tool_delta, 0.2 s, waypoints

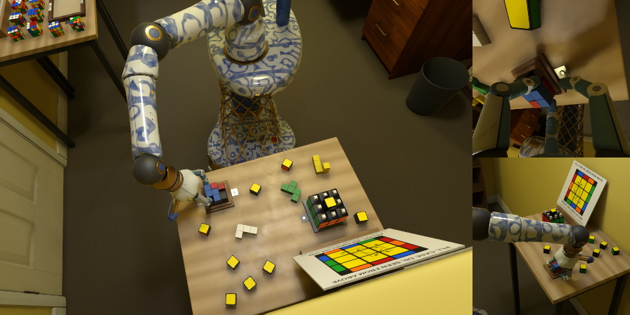R -164 843 324, 33 94 11, -67 16 72, 39, tips 0 -29 147, 21 12 144, -26 16 146. Camera 879, -6 88 47, 100 7 0

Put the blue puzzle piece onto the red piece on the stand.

R501500500500501501485t500504499i500500500m504494498
